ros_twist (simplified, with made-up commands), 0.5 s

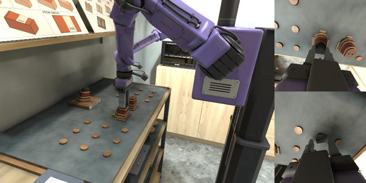R 536 -225 47, -1 0 -100, 49 -87 0, 47. L 417 80 84, 0 0 -100, 0 -100 0, 33. Base. Camera 120 809 443, 29 -89 -36, -95 -32 4

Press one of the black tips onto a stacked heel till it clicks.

right_twist: {linear: {x: 0.000, y: 0.001, z: -0.013}, angular: {x: 0.00, y: 0.00, z: 0.00}}
right_gripper: {position: 0.047}
left_twist: {linear: {x: 0.000, y: 0.000, z: 0.000}, angular: {x: 0.00, y: 0.00, z: 0.00}}
left_gripper: {position: 0.023}
cmd_vel: {linear: {x: 0.000, y: 0.000}, angular: {z: 0.000}}
